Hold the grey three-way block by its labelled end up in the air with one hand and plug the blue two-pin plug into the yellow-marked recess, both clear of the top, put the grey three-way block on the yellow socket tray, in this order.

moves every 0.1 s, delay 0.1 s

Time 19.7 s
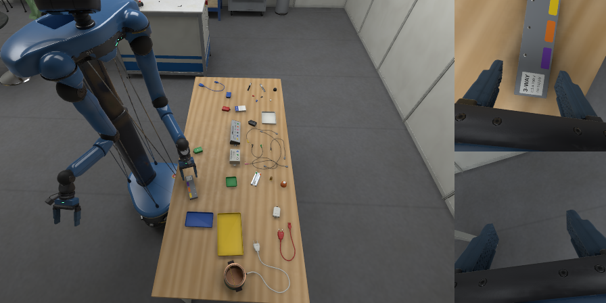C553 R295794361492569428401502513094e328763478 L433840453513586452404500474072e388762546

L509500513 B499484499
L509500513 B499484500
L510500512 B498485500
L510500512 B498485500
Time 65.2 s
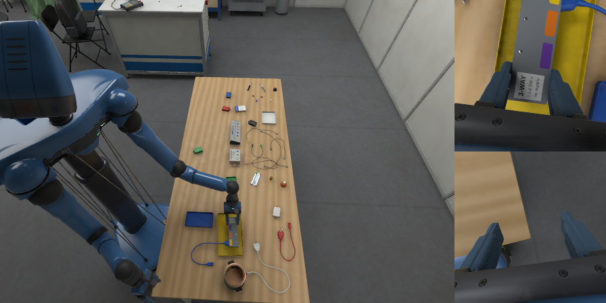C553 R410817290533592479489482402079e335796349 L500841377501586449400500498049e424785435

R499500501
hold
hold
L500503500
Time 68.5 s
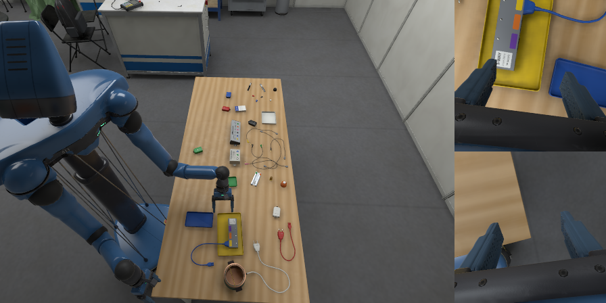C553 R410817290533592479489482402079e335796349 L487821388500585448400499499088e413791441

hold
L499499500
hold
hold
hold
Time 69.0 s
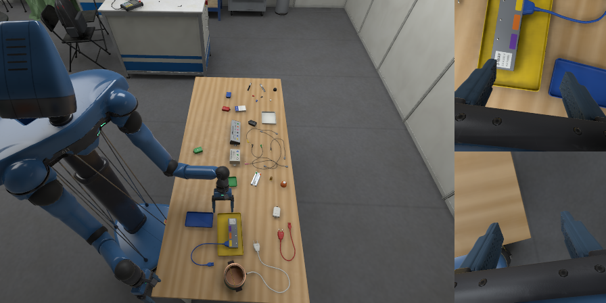C553 R410817290533592479489482402079e335796349 L487821388500585448400499499088e413791441

hold
hold
hold
hold
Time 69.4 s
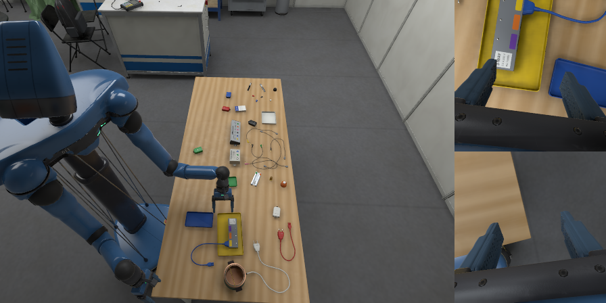C553 R410817290533592479489482402079e335796349 L487821387500585448400499499088e413791441

hold
hold
hold
hold
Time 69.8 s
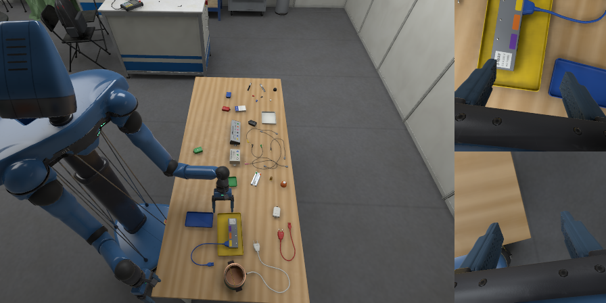C553 R410817290533592479489482402079e335796349 L487821387500585448400499499088e413791441

done
